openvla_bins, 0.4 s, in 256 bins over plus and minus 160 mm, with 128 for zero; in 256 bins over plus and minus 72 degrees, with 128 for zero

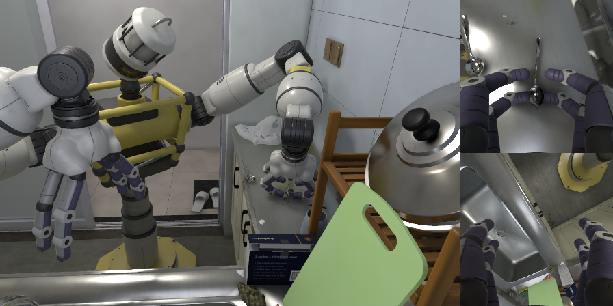R -314 146 751, -3 89 46, 44 -40 80, 202, tips 29 -117 235, 29 116 235, -29 116 235, -29 -116 235. L 220 137 1192, 8 58 81, 97 13 -19, 32, tips 29 31 213, 29 -27 211, -29 -27 210, -29 27 210. Camera 678, 3 -89 -46

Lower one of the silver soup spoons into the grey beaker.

128 128 128 128 128 128 255 128 128 128 128 128 128 128 128 128 128 128 128 126 127 128 128 128 128 3 128 119 122 128 137 122 128 137 123 128 118 123
